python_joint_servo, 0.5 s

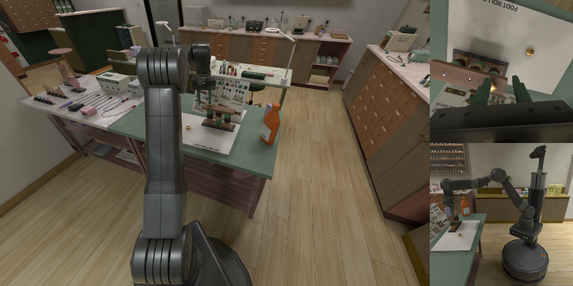R joints 32 48 42 0 89 -1, 577 -397 172, 0 0 -100, 52 86 0, 41. Torso joints 236. Base. Head -32 43. Camera -98 -45 594, 62 -38 -68, -52 -85 0
arm.servo_j([0.555, 0.842, 0.741, 0.001, 1.557, -0.013])
arm.gripper.move(0.041)
torso.move(0.236)
base.move(0.000, 0.000, 0.000)
head.move(-0.550, 0.750)

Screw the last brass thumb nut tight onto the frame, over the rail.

arm.servo_j([0.468, 0.783, 0.947, 0.001, 1.412, -0.866])
head.move(-0.548, 0.751)
